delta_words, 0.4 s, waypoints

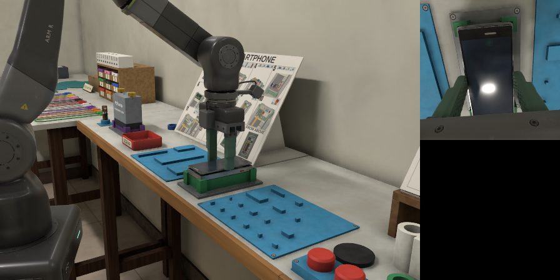R 23 279 846, 0 100 0, 52 0 -85, 58. Camera 333, 0 27 96, 100 0 0

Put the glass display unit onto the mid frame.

R down 4 away 1 tipaway 0 close 3
